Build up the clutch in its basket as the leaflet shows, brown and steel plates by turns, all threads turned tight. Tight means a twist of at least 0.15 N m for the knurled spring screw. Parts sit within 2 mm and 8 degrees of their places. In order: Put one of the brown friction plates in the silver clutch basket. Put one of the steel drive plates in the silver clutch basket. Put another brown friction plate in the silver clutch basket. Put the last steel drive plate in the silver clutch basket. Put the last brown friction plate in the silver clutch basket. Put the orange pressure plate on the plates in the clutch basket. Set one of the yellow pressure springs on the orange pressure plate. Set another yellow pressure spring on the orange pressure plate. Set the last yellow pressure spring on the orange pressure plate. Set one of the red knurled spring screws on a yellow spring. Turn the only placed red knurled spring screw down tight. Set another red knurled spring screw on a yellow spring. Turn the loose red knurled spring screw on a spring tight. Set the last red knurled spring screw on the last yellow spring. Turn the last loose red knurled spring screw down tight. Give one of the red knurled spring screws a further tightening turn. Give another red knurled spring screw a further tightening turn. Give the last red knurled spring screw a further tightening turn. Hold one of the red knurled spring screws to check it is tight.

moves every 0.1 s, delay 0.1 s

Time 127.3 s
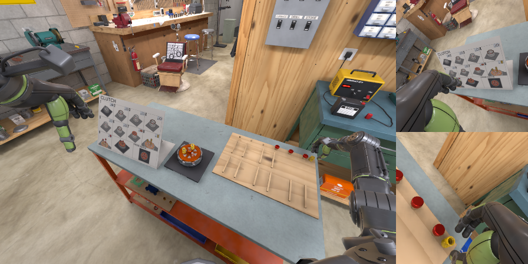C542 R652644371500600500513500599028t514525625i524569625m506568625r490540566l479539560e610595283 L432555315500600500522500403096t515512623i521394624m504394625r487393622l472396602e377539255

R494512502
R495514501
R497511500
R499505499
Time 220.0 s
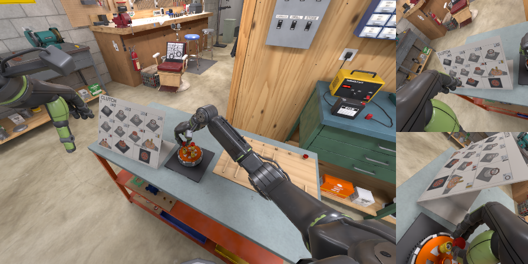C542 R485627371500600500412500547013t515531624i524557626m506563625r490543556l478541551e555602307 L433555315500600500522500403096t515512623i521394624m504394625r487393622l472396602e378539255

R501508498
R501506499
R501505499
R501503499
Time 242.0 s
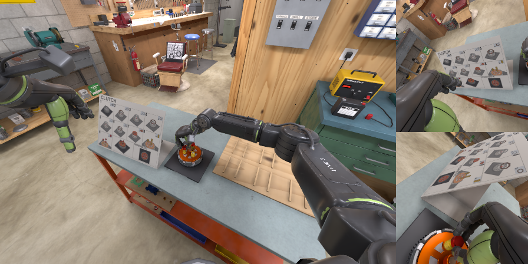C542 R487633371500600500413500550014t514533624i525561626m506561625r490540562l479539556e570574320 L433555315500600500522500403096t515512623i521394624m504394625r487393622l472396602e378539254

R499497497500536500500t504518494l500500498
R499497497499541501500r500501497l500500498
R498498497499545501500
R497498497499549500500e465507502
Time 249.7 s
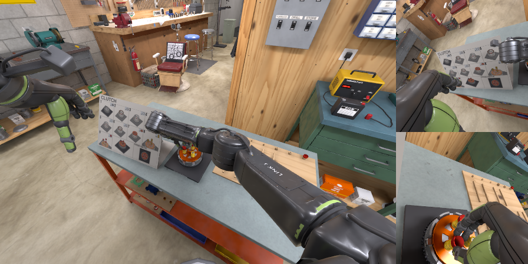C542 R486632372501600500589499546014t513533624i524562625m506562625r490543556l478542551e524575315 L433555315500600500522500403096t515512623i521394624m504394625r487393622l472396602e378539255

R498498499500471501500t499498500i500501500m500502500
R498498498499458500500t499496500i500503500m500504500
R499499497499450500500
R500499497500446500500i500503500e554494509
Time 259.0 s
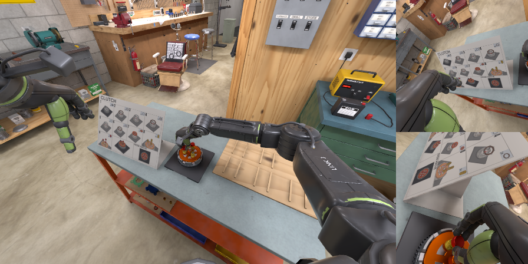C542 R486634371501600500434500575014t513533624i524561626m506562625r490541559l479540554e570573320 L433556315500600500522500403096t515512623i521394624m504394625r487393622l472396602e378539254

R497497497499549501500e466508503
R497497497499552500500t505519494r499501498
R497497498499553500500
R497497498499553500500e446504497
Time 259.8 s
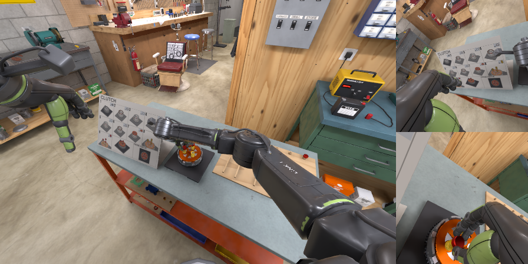C542 R486633372500600500569500572014t513533624i524560625m506562625r490542556l478541551e536578318 L433555315500600500522500403096t515512623i521394624m504394625r487393622l472396602e378539255

R500498499499520500500t506519493r500501499l500501499e469486493
R500497498499508500500
hold
hold
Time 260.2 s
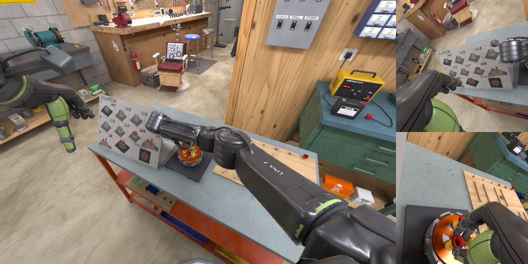C542 R486633372500600501589499546014t514533624i524561625m506562625r490543556l478542551e525574315 L433555315500600500522500403096t515512623i521394624m504394625r487393622l472396602e378539255

R499498498500494500500t504511497i498493498m500494497
R499498498500486500500t501502500i500499500m500499500
R499497498499472501500t500498500i500502500m500502500
R499497498499458501500t499496500i500503500m500504500
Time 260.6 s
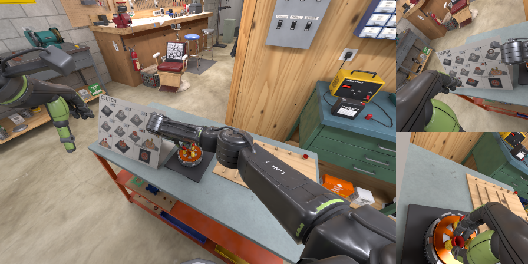C542 R486633372501600501584499554015t514532624i524562626m506563626r490543555l478542551e528574317 L433555315500600500522500403096t515512623i521394624m504394625r487393622l472396602e378539255

R499498497500450500500t500496499i500504499m500503499
R500499497500446500500t500497500i500503500e554495508
R501500496500444500500m500501500
R502499496500444500500
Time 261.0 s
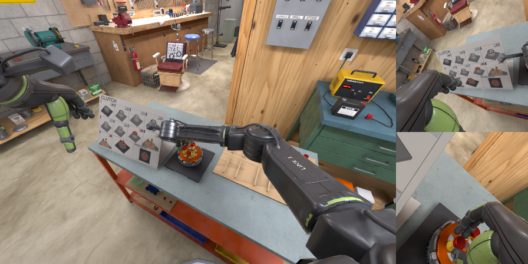C542 R485633372501600501530499595023t514528624i524565625m506567625r490543555l478542551e549574321 L433555315500600500522500403096t515512623i521394624m504394625r487393622l472396602e378539255

R503499498500448500500e541492499
R502498499500452501500
R502499500500456501500i500501500m500499500r500499502l500499501e520487500
R502499501500462500500l501498503
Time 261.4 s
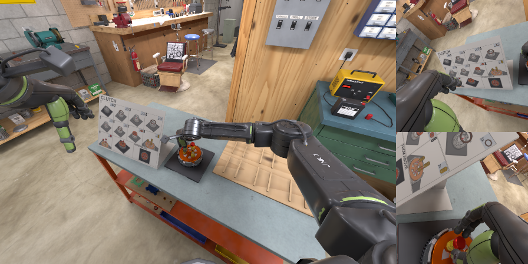C542 R485633371501600500454500589024t514528624i524566626m506568626r490543555l478542551e566571321 L433555315500600500522500403096t515512623i521394624m504394625r487393622l472396602e378539255

R502498502501467500500t501500500m500499500r500500505l501498506
R502498501500469500500i499500500r500499504l501499503
R503499501500469500500r500499507l501498503
R502499501500468500500l501498503
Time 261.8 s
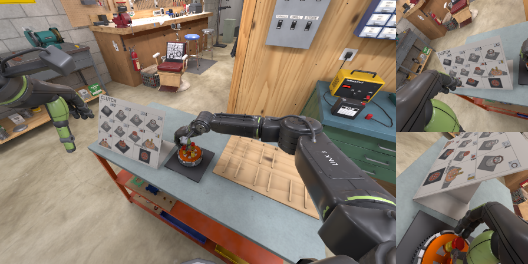C542 R486633371501600500416501554024t514528624i524567626m506567626r490542560l478540555e570568322 L433555315500600500522500403096t515512623i521394624m504394625r487393622l472396602e378539255

R501500500500467500500r500499504
R501500500500467500500r500500502e474517499
R501500499500467500500l500501501
R502500498500467500500r500500501
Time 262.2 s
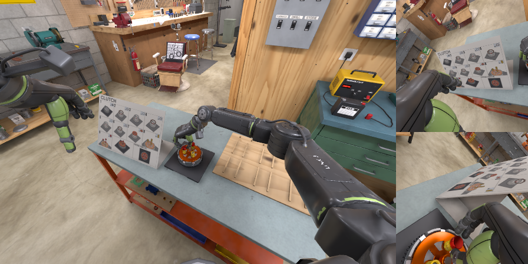C542 R486633372500600500400500509024t515528624i523567626m506567626r490540565l479538558e563574321 L433555315500600500522500403096t515512623i521394624m504394625r487393622l472396602e378539255

R501500498501468499500l500501501
R501499498501478500500
hold
hold
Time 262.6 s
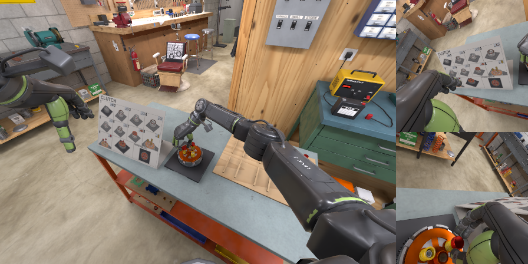C542 R486632372499600500406499466024t515528624i523567626m506567626r490540566l479539559e547574321 L433555315500600500522500403096t515512623i521394624m504394625r487393622l472396602e378539254

hold
hold
R502500499500501500500t500503500i500495500m500496500
R502500500500503500500t500505500i500494500m500494500
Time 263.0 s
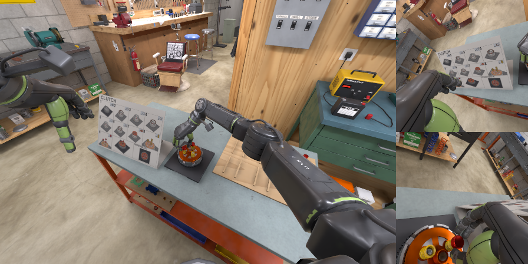C542 R486632372499600500406499465024t515528624i523567626m506567626r490540566l479539559e546574321 L433555315500600500522500403096t515512623i521394624m504394625r487393622l472396602e378539255

R502499499500506500500i500494499
R502498499500512500500t500504500i500499499m500494499
R502498500501524500500t501503499i500496499m500498499
R502498500501535500500t502510497i499493498m500494497r500500498l500500499
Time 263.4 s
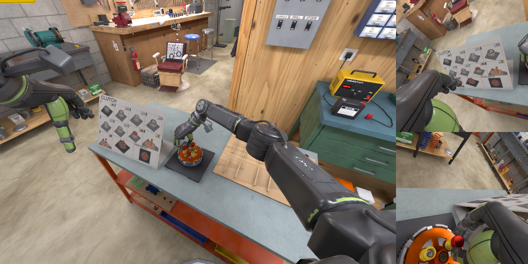C542 R486633372500600500403500475017t514531625i524563626m506562626r490540566l479539559e551575321 L433555315500600500522500403096t515512623i521394624m504394625r487393622l472396602e378539254

R502498498500539501500t502517494i498489497m500492496r500500497l501500497
R501497498500537501500t502519493i498488496m500490495
R500497497500535501500i498487496r500500497
R499496497500534502500t503518494r500500497l501500498
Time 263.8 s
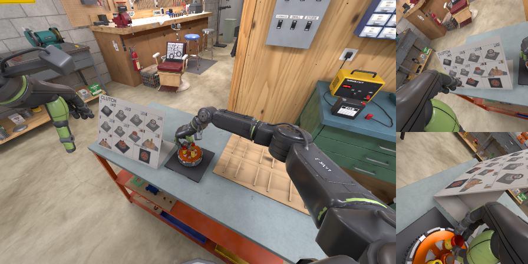C542 R486633372501600500404501527014t514533624i524562626m506561625r490540564l479539557e567575320 L433555315500600500522500403096t515512623i521394624m504394625r487393622l472396602e378539254

R498496497500533501500l500500498e504497500
R498497496500533500500t505518494m499490496r500500497l500500498
R498497496500536500500i497489497r500500497l500500498
R498497496500542501500
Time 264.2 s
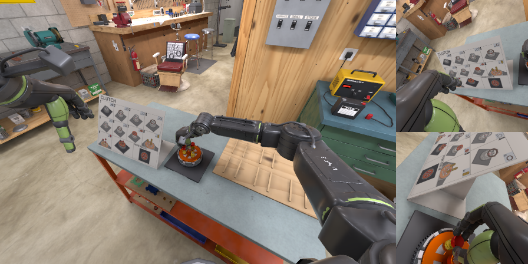C542 R487634371500600500429501570013t513533624i525561626m506561625r490540561l479539555e570573320 L433555315500600500522500403096t515512623i521394624m504394625r487393622l472396602e378539254

R497497496500546501500t506518494i497489496r500501497l500501498e475507502
R497497497499550500500e463506503
R496497498499552500500
R497497498499552499500
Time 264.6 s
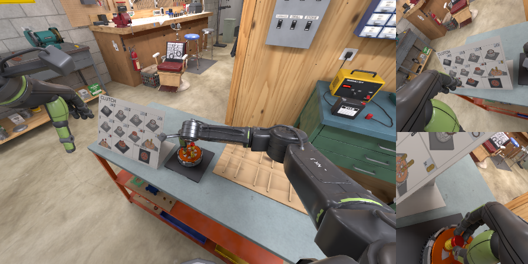C542 R486634371500600500488500599014t513533624i524562626m506561626r490541557l479540552e562576320 L433555315500600500522500403096t515512623i521394624m504394625r487393622l472396602e378539254

R497497498499552499500t506518494r499501499l500501499e443504495
R497497499500553499500
R498498499500550499500e439494489
R499498499499540499500r500502499l500501500e447487489
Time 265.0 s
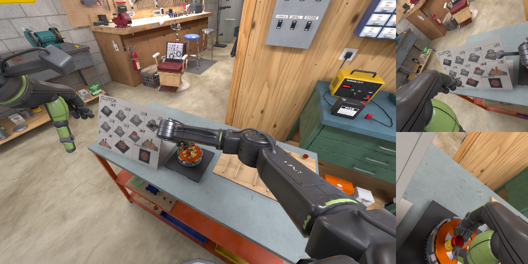C542 R486633372500600500560500580014t514533624i523561626m505561625r490541557l478541551e540579319 L433555315500600500522500403096t515512623i521394624m504394625r487393622l472396602e378539255

R499497499499529500500
R499497499500515500500
hold
hold
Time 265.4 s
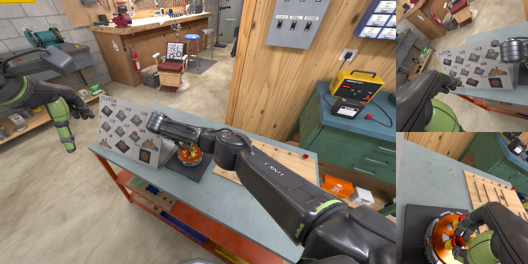C542 R486633372500600500589500546014t514533624i523562626m505561625r490543556l478542551e525575315 L433556315500600500522500403096t515512623i521394624m504394625r487393622l472396602e378539255

hold
R499497498500494500500t504512496i499492497m500494497e504496504
R499497499500486500500t501503499i500498499m500498499
R498497499500471501500t500498500i500501500m500502500
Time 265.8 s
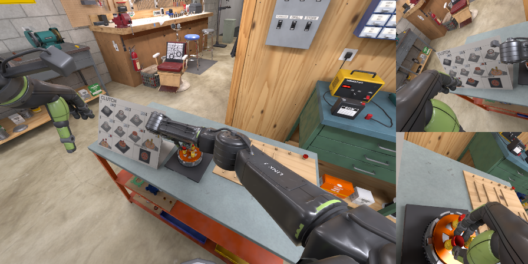C542 R486633372501600501588499548014t514533624i524562626m505561625r490543556l478542551e526575316 L433555315500600500522500403096t515512623i521394624m504394625r487393622l472396602e378539255

R498497499500458501500t499496500i500503500m500503500
R499497498500450500500t500496500i499504500m500503500
R500498497500445500500e554493509
R501499496500444500500i500502500
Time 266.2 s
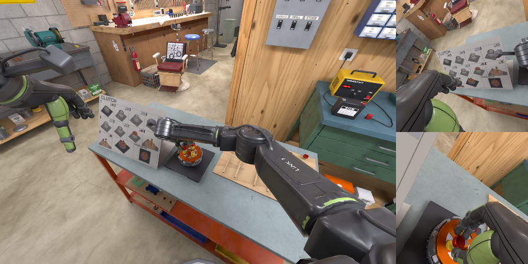C542 R486633372500600500549500587021t514529624i524565626m505566626r490543556l478542551e543575320 L433555315500600500522500403096t515512623i521394624m504394625r487393622l472396602e378539255

R502499497501444500500m500500499
R501498498501447501500m500499499e541492499
R502498499500452500500
R502498499500456500500e519486500
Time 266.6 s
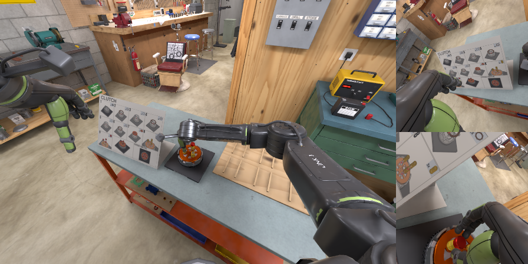C542 R486633371501600500470500595024t514528624i524567626m505567626r490543556l478542551e564571322 L433555315500600500522500403096t515512623i521394624m504394625r487393622l472396602e378539255

R502499500500462501500
R502498502501467501500
R502498502501469500500
R502498502501469500500r500498504l501498502
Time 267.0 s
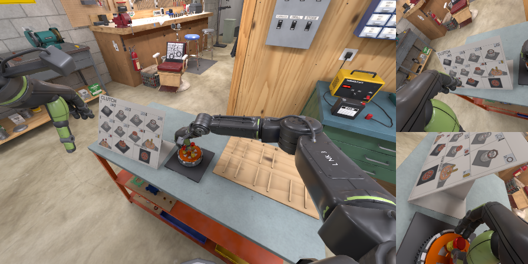C542 R486633371500600500422500563023t514528624i524567626m505566625r490543556l478542551e570568322 L433555315500600500522500403096t515512623i521394624m504394625r487393622l472396602e378539255

R501500500500468500500t501499500m501500500r500499503l500499503
R501500500500467499500i500499500r500498507l501498505
R502500500500467499500e474517499
R501500499500467500500r500500504l500500503
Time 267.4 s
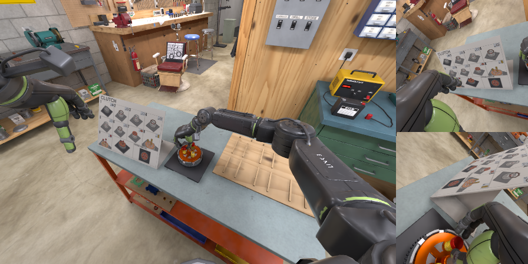C542 R486633372500600500402501521024t514528624i524567626m506566625r490542560l478540554e565572321 L433555315500600500522500403096t515512623i521394624m504394625r487393622l472396602e378539255

R501501498500467500500r500500502l500500503
R501499498501468500500r500500502l500500502
R501499498500478500500
Rl501500501
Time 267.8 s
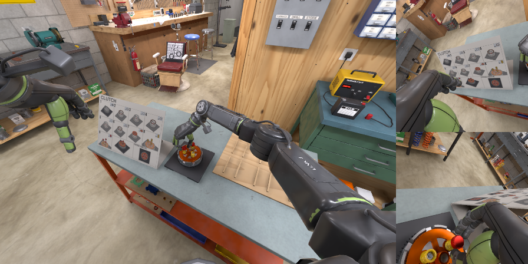C542 R486633372500600500404499473024t515527624i524566626m506566625r490541564l478540558e550574321 L433555315500600500522500403096t515512623i521394624m504394625r487393622l472396602e378539254

Rr500499501
hold
Rl500499501
hold
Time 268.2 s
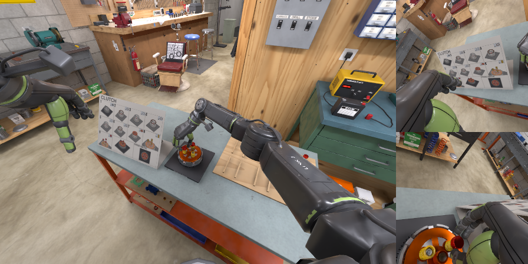C542 R486633372500600499406499465024t515527624i524566626m506566625r490540566l479540559e546574321 L433555315500600500522500403096t515512623i521394624m504394625r487393622l472396602e378539255

Rt500504501i500494500m500495500
R502499498501501500500
R503498499501503500500t500504500i500494500m500495500
R503499499500508500500t500501500i500498500m500495500
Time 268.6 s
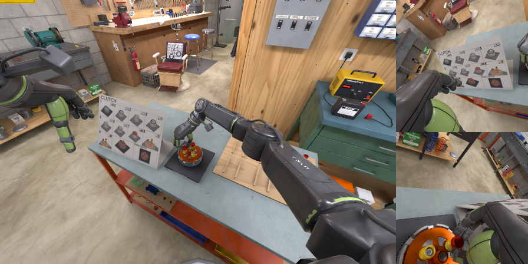C542 R486633372500600500406500467018t515530625i524562626m506562625r490540566l479539560e547574321 L433555315500600500522500403096t515512623i521394624m504394625r487393622l472396602e378539254

R502499499500516500500t501508498i499494498m500496498l500500499
R502498500501528500500t502518494i498490496m500492496r500500497l501500497
R502498499501537501500t504527490i498486495m499489494
R502497499500538502500t503525490r500500497l501501497
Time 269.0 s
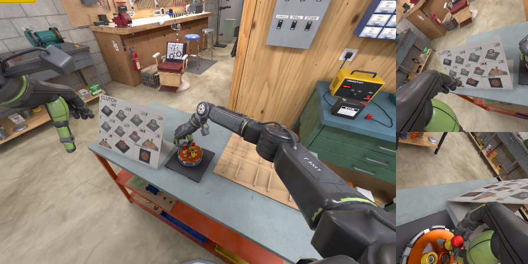C542 R486633372501600500400501497014t515532624i524561626m506561625r490540564l479539558e557575321 L433555315500600500522500403096t515512623i521394624m504394625r487393622l472396602e378539254

R501496498500536502500t503524491r500500497l501501497
R499496498500535501500m500488494r500500497
R499496497500534501500i497486494r500500497l500500498
R499496497500534501500i497486495r500500497l500500498
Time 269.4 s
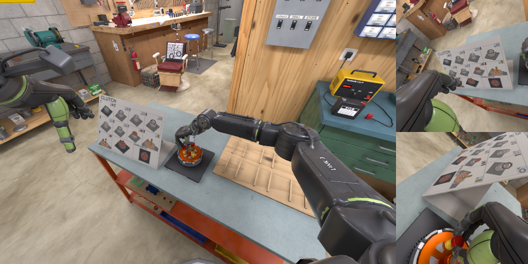C542 R486634371501600500412501548013t514533624i525561626m506561625r490540561l479540555e569573320 L433555315500600500522500403096t515512623i521394624m504394625r487393622l472396602e378539254

R498497497500535501500
R498497497500538501500t506523491i497487495r500501498l500501498
R497497496500542500500
R497497497499545500500
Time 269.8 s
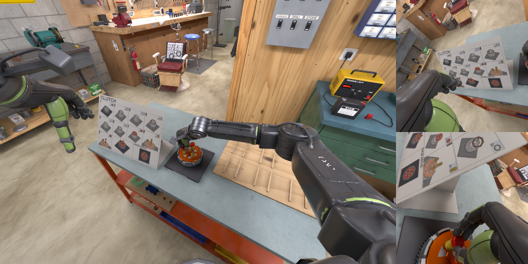C542 R486634371500600500450500587013t513533624i525560626m507562625r490540558l479540553e569573320 L433555315500600500522500403096t515512623i521394624m504394625r487393622l472396602e378539254

R497497497499547500500t507523491m499487494r500501499l500501499
R497497497499548500500e457505501
R497497498500548500500
R497497498500544500500i497486495r499501499
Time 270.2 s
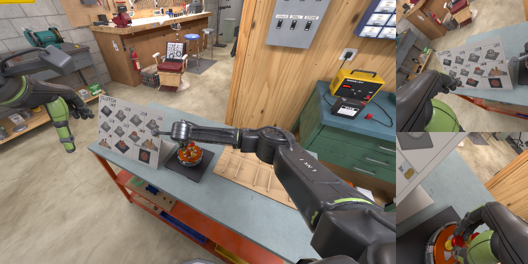C542 R486634371500600500518500598013t514533624i525561626m506562625r490541557l478541551e556577320 L433555315500600500522500403096t515512623i521394624m504394625r487393622l472396602e378539254

R498497498499539500500
R498497498499534500500
R498497499499529499500
R499497499499524499500e467494493
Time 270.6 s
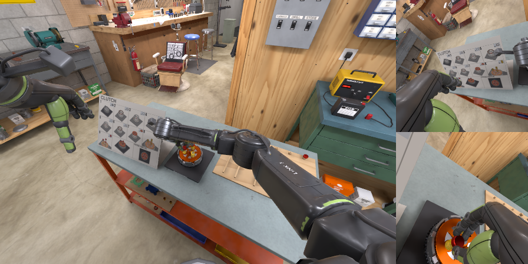C542 R486633372500600500567500574013t514533624i525561626m506562625r490542556l478541551e539579318 L433555315500600500522500403096t515512623i521394624m504394625r487393622l472396602e378539254

R499497499500520500500e472488496
R499498499500519500500
R499497499500517500500e473489493
R499497499499510500500
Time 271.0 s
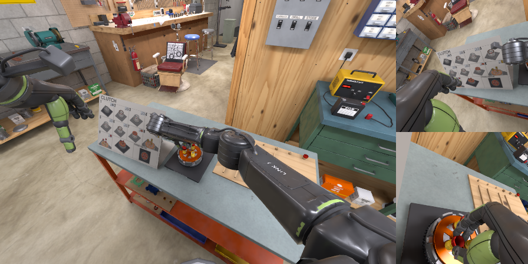C542 R486633372501600500586499551013t514533624i525561626m506562625r490542556l478541551e528576316 L433555315500600500522500403096t515512623i521394624m504394625r487393622l472396602e378539255

hold
hold
R500497499500500501500
Rt507522492r500501499
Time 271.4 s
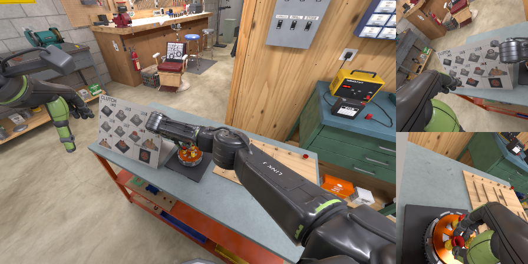C542 R486633372501600500589499546013t514533624i525561626m506562625r490542556l478541551e524574315 L433555315500600500522500403096t515512623i521394624m504394625r487393622l472396602e378539255

R499497498500496500500t503511497i498493498m500494498r500501500
R499497498500490500500t500499500i500501500m500501500r500499500
R499497499500478501500t500498500i500502500m500502500r500499500
R498497499500463501500t500496500i500504500m500504500
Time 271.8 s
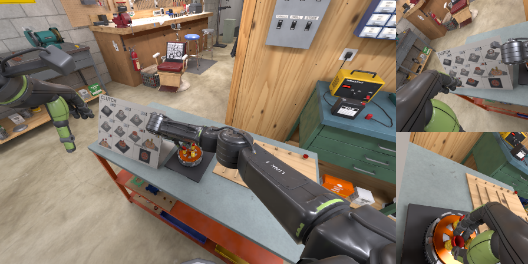C542 R486633372501600501584499554016t514532624i524562626m506563626r490542556l478541551e527574316 L433555315500600500522500403096t515512623i521394624m504394625r487393622l472396602e378539255

R499498497500454500500t500496500m500503500e548497513
R501499496500452500500i500503500m500501499
R501499497500452500500
R501499498500452500500
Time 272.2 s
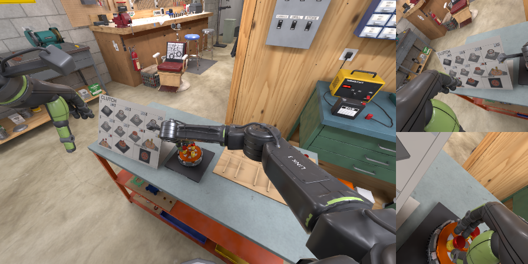C542 R486633371501600501533499595024t514528624i524566626m506567625r490541556l478541551e546574321 L433555315500600500522500403096t515512623i521394624m504394625r487393622l472396602e378539255

R501498498500452500500e541492501
R502498498500452501500
R502498499501464501500
R502499500501484501500
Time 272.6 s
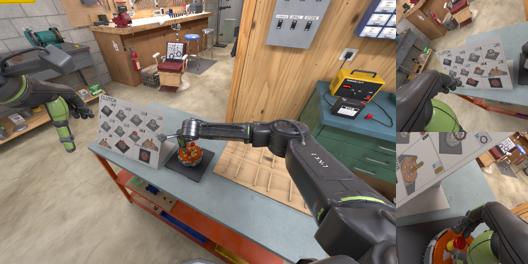C542 R486633371500600500464500593024t514528624i524566626m506567625r490541556l478541551e564571322 L433555315500600500522500403096t515512623i521394624m504394625r487393622l472396602e378539255

Ri500501500m500499500r500500503l500499502
R500499499t501500500r500499504l500499503
Ri499500499r500501505
R501499499500500500500r500499506l501499505
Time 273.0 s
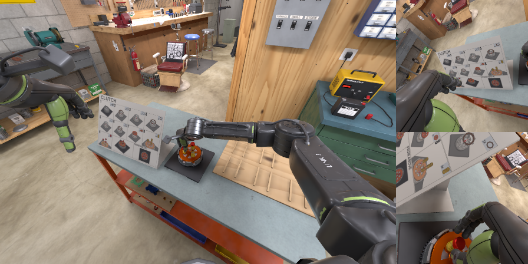C542 R486633371500600501457499591024t514528624i524567626m506566625r490541559l478540554e567571321 L433555315500600500522500403096t515512623i521394624m504394625r487393622l472396602e378539255

Rt501504500i499494499m500496500r500499506l501499506
R504501500i500496500
R505502501t500504500m500501500
R504501500t500503500i500497500m500501500
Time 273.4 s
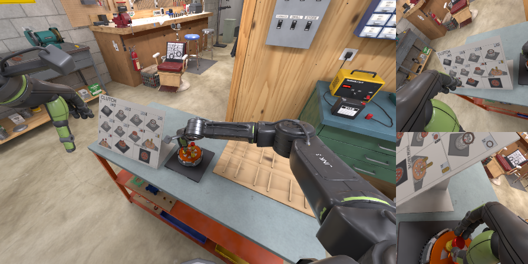C542 R486633371500600501457499590018t515531624i524563625m506565625r490540566l479539560e567571321 L433555315500600500522500403096t515512623i521394624m504394625r487393622l472396602e378539255

R503500499499502500500t500505499i500498500m500496499
R502499499499511500500t501514495i499493498m500491497r500500497l500500497
R501500499500521500500t501516495i498491497m500490497e485501502
R501500499500529500500t501518493i498490496m500490496r500500497l501500497
